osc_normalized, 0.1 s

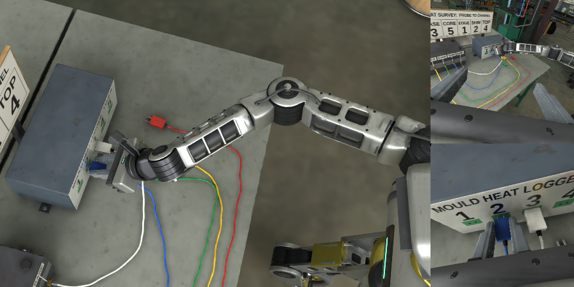R 697 -104 61, 76 0 -65, 0 -100 0, 24. L 265 298 373, 63 -70 -32, -74 -67 1, 110. Camera 460 249 1108, -1 -42 -91, -97 -23 11

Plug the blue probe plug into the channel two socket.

[0.017, 0.000, 0.000, 0.000, 0.000, 0.000, 1.00, 0.000, 0.000, 0.000, 0.000, 0.000, 0.000, -1.00]
